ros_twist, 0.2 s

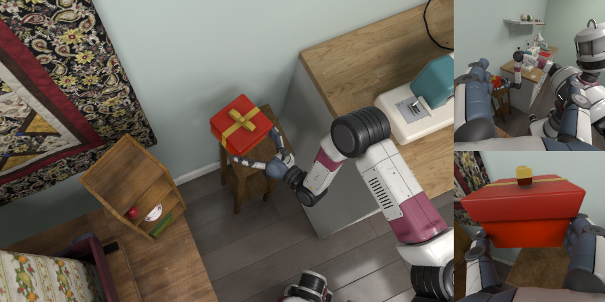R 551 -490 154, 91 -39 -13, -40 -92 -4, 126, tips 0 -80 143, 23 65 147, 0 65 146, -23 65 146. L 431 104 706, -32 -94 -11, -95 31 3, 126, tips 0 76 145, 23 -74 147, 0 -74 147, -23 -74 147. Camera 464 -55 1278, 13 -31 -94, -92 -38 0

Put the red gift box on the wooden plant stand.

right_twist: {linear: {x: -0.022, y: -0.111, z: -0.195}, angular: {x: -0.06, y: 0.08, z: -0.57}}
right_gripper: {position: 0.112}
right_thumb: {thumb_x: 0.000, thumb_y: 0.000, thumb_z: 0.000}
right_index: {index_x: 0.000, index_y: 0.000, index_z: 0.000}
right_middle: {middle_x: 0.000, middle_y: 0.000, middle_z: 0.000}
right_ring: {ring_x: 0.000, ring_y: 0.000, ring_z: 0.000}
left_twist: {linear: {x: 0.000, y: 0.000, z: 0.000}, angular: {x: 0.00, y: 0.00, z: 0.00}}
left_gripper: {position: 0.126}
left_thumb: {thumb_x: 0.000, thumb_y: 0.000, thumb_z: 0.000}
left_index: {index_x: 0.000, index_y: 0.000, index_z: 0.000}
left_middle: {middle_x: 0.000, middle_y: 0.000, middle_z: 0.000}
left_ring: {ring_x: 0.000, ring_y: 0.000, ring_z: 0.000}
